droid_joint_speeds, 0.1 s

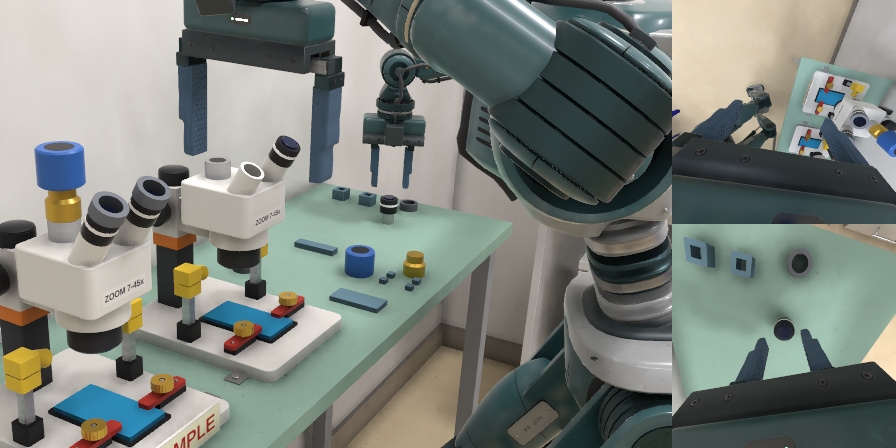R joints 98 105 -112 113 -98 78 93, 281 -507 66, 0 0 -100, -99 -11 0, 46. L joints 152 75 -120 113 -64 112 -72, 329 366 352, 1 -1 -100, 94 -35 1, 110. Torso joints 361. Base. Camera 175 1018 541, 12 -93 -35, -99 -15 4

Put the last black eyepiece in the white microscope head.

[-0.01, 0.02, 0.00, -0.01, 0.00, -0.01, -0.03, 0.58, 0.00, -0.01, 0.00, 0.00, 0.00, 0.00, 0.01, 0.00, 0.000, 0.000, 0.000, 0.00]
